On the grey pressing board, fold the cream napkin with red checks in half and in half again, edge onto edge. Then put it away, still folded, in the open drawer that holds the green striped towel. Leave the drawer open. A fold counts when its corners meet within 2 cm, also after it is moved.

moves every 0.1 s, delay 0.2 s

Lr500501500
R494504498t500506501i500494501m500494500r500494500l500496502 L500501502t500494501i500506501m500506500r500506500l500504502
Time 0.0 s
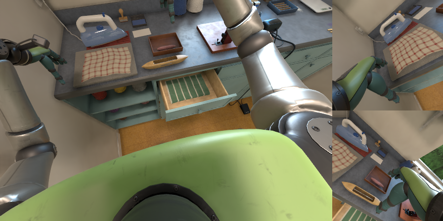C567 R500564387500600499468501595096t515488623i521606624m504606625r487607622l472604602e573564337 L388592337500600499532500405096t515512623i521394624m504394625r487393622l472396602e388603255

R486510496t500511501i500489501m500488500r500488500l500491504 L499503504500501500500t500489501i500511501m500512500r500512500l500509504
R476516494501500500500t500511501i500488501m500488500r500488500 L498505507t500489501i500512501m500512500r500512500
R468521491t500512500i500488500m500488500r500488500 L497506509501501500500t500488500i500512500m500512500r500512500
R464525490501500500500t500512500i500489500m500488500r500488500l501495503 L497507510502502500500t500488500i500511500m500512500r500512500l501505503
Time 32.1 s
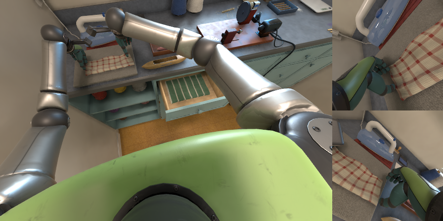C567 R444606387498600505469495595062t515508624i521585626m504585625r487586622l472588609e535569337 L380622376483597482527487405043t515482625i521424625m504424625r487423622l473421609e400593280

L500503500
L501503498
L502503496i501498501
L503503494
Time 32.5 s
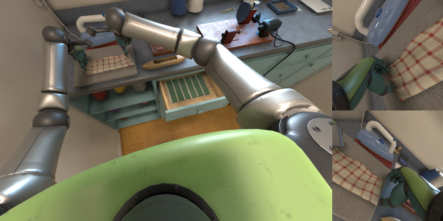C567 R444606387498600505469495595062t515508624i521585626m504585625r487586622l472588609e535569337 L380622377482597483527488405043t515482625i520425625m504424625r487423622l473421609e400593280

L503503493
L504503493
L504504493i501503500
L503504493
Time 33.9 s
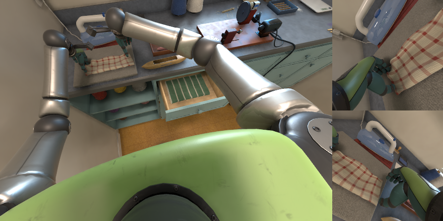C567 R444606387498600505469495595062t515508624i521585626m504585625r487586622l472588609e535569337 L383623372481597487528492404043t515483625i521425625m504424625r487423622l473421609e399599274

L500505498503500501500
Li500501500
hold
hold
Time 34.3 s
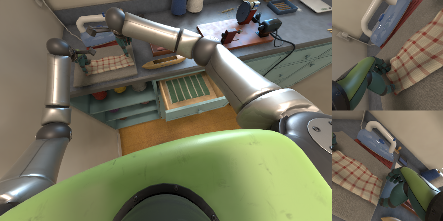C567 R444606387498600505469495595062t515508624i521585626m504585625r487586622l472588609e535569337 L383623372478598495528501404043t515482625i521425625m504424625r487423622l473421609e398602270

Lt498513499
hold
hold
Lt499507500
hold
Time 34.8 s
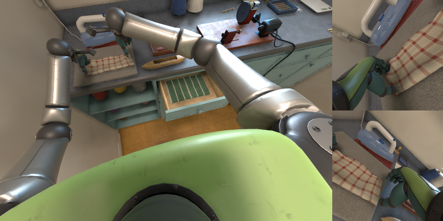C567 R444606387498600505469495595062t515508624i521585626m504585625r487586622l472588609e535569337 L383623372479598495528501404050t514490624i521425625m504424625r487423622l473421609e398602270

Lt500503500
Lt500502500
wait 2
Lt500503500
Lt500499501
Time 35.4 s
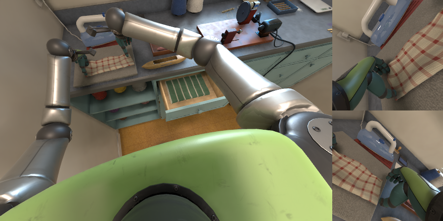C567 R444606387498600505469495595062t515508624i521585626m504585625r487586622l472588609e535569337 L383623372478598495528502404059t513498625i521425625m504424625r487423622l473421609e398602270

Lt500499501
Lt499500501
Lt499502500
Lt499504500
Lt499505499
hold
Lt499505499
hold
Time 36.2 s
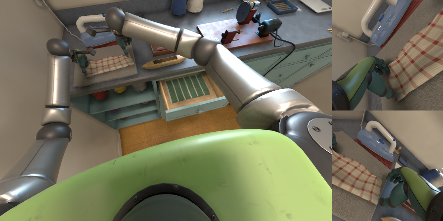C567 R444606387498600505469495595062t515508624i521585626m504585625r487586622l472588609e535569337 L383623372479598495528501404061t512501625i521425625m504424625r487423622l473421609e398602270

Lt500503500
Lt500503500
L500504499500500500500
L500503499502501501500
L501502498504501501500
